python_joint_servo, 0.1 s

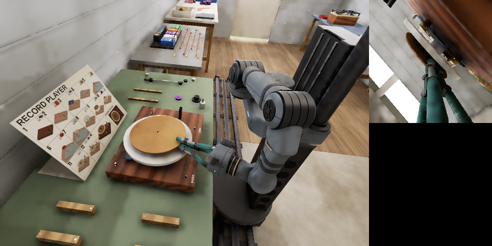R joints -25 -74 72 109 -87 102 -121, 417 249 138, 90 -43 -8, -7 3 -100, 8. Torso joints 743. Base. Camera 370 729 651, 5 -75 -66, -99 -12 6
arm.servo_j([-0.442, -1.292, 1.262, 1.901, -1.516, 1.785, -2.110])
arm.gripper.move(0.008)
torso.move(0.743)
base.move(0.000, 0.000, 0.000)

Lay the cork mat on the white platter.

arm.servo_j([-0.446, -1.288, 1.289, 1.883, -1.514, 1.778, -2.099])
arm.gripper.move(0.000)
